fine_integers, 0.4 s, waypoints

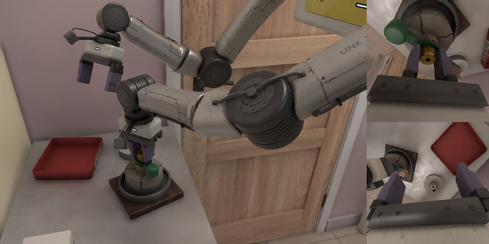R 565 -286 284, 37 29 -88, 61 -79 0, 94. L 484 -139 136, 0 0 -100, 68 -74 0, 28. Base. Camera 592 510 611, -28 -82 -51, -95 32 0
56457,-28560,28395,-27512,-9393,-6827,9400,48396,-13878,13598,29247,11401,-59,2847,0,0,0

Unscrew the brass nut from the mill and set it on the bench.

56469,-28579,28411,-27515,-9394,-6830,9400,48355,-13970,13902,22854,21495,-28,2255,-22,3,0
